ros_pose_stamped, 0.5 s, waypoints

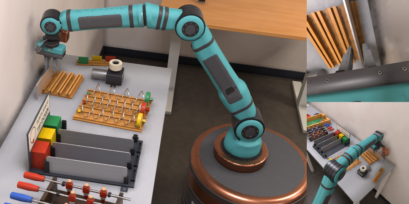R 913 289 868, 6 0 -100, 99 10 6, 23. Base. Camera 51 1907 2013, 20 -79 -58, -95 -30 9
pose: {position: {x: 0.9126, y: 0.2889, z: 0.8682}, orientation: {x: 0.672, y: 0.740, z: 0.020, w: 0.020}}
gripper: {position: 0.0227}
base: {forward: 0.0000, left: 0.0000, turn_left: 0.000}

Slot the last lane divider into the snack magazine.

pose: {position: {x: 0.9143, y: 0.2888, z: 0.8461}, orientation: {x: 0.671, y: 0.740, z: 0.021, w: 0.021}}
base: {forward: -0.0001, left: 0.0000, turn_left: 0.000}
